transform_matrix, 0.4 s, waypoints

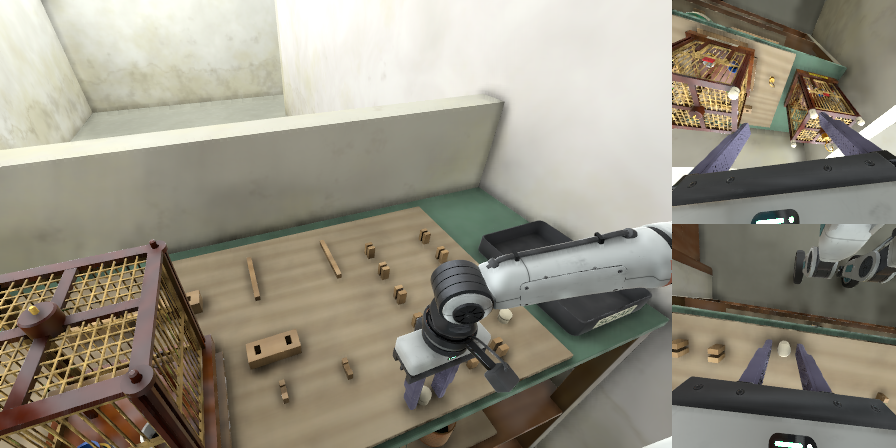R 316 -281 34, -1 0 -100, 8 100 0, 44. L 340 382 430, 47 18 -87, -35 94 0, 128. Base. Head -25 37. Camera 149 -37 589, 72 -34 -60, -42 -91 0
right matrix: -0.997 0.075 -0.006 0.316 0.075 0.997 0.003 -0.281 0.006 0.003 -1.000 0.034; gripper: 0.044
left matrix: -0.812 -0.347 0.470 0.340 -0.300 0.938 0.175 0.382 -0.501 0.001 -0.865 0.430; gripper: 0.128
base: 0.000 0.000 0.000
head: -0.434 0.647

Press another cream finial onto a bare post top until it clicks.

right matrix: -0.997 0.076 -0.004 0.316 0.076 0.997 0.004 -0.281 0.005 0.004 -1.000 0.029; gripper: 0.004
